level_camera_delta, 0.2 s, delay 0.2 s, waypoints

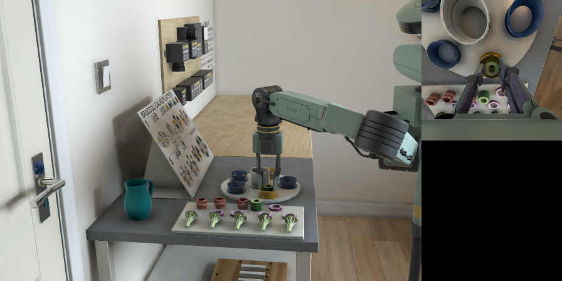R 151 491 1323, 0 100 0, 98 0 -21, 29. Base. Camera 545, -1 26 96, 100 3 0

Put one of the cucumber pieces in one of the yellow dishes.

R500499500500500501511 B499500500
